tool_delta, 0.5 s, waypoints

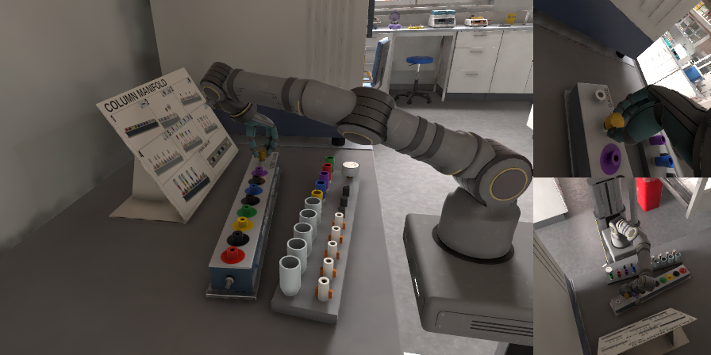R -24 335 827, -1 100 0, 85 0 53, 20, tips 11 21 105, 20 54 106, 5 53 105. Base. Camera 431, -2 44 90, 100 4 0

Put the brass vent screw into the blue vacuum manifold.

R501500501500500500502t500498500i500502500m500502500 B500500500
